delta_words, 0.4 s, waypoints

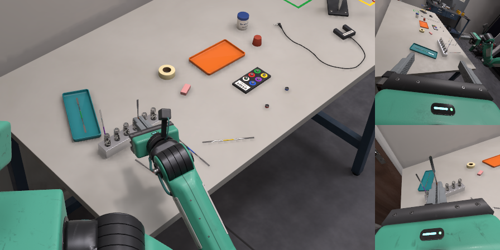R -86 1111 1117, -43 26 87, 90 0 44, 2. L -524 1049 1146, 90 27 34, 39 -17 -91, 110. Camera 1275, 2 71 71, 100 -3 0

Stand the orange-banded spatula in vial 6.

R left 40 down 7 away 79 tipaway 0 close 2 L right 0 tipaway 0
